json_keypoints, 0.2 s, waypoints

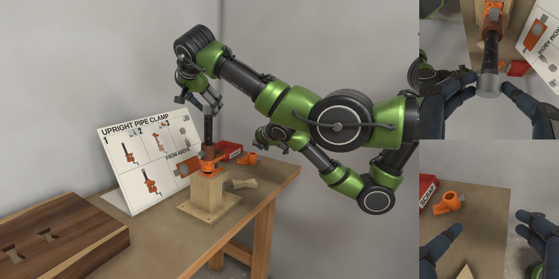R 462 -454 145, -28 -72 -63, -95 31 7, 74, tips 0 -46 145, 12 45 147, -12 45 147. L 694 -240 344, -33 -52 -79, 85 -53 0, 33, tips 0 25 145, 12 -24 147, -12 -25 146. Base. Camera 611 558 528, 9 -94 -33, -100 -10 1
{"right": {"points": [495.5, -367.9, 220.8, 506.3, -468.9, 141.5, 416.9, -439.8, 148.2], "thumb": [0.0, -46.2, 145.5], "index": [11.5, 45.2, 146.8], "middle": [-11.5, 45.2, 146.8]}, "left": {"points": [733.7, -177.6, 438.5, 716.4, -254.0, 344.0, 671.8, -225.9, 344.1], "thumb": [0.0, 25.2, 145.4], "index": [11.5, -24.3, 146.6], "middle": [-11.5, -25.0, 146.2]}, "base": [0.0, 0.0, 0.000]}

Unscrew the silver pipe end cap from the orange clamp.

{"right": {"points": [495.6, -368.0, 220.7, 506.4, -469.0, 141.4, 416.9, -439.8, 148.1], "thumb": [0.0, -45.8, 145.7], "index": [11.5, 44.6, 146.8], "middle": [-11.5, 44.6, 146.8]}, "left": {"points": [733.7, -177.6, 438.6, 708.8, -249.3, 344.0, 679.4, -230.7, 344.1], "thumb": [0.0, 17.8, 143.5], "index": [11.5, -18.1, 145.6], "middle": [-11.5, -19.5, 145.2]}}
